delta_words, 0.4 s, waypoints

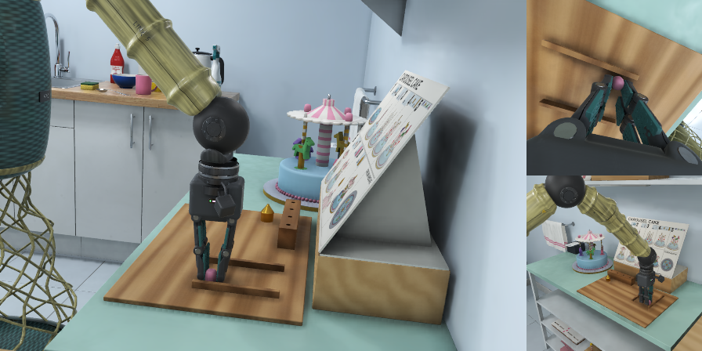R -54 369 817, 0 100 0, -100 0 5, 18. Base. Camera 1244, 2 25 97, 100 -8 0

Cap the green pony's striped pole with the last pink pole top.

R left 1 up 40 tipaway 0 close 18 B500500500
